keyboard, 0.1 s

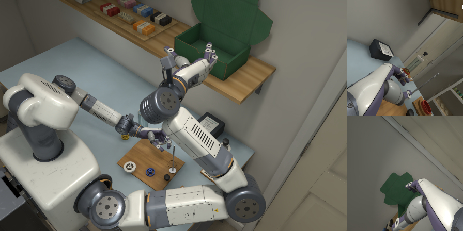R 56 444 653, -16 0 99, 99 2 16, 96, tips 15 -12 123, 21 106 124, 4 106 125, -13 107 122, -28 104 102. L -6 1044 758, 53 18 -83, -84 0 -54, 20, tips 15 -30 124, 24 -64 125, 6 -64 125, -10 -40 66, -21 -39 60. Camera 1160, 2 74 67, 100 -3 0

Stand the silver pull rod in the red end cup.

L> d4 f3 s7 k2 l2 x1
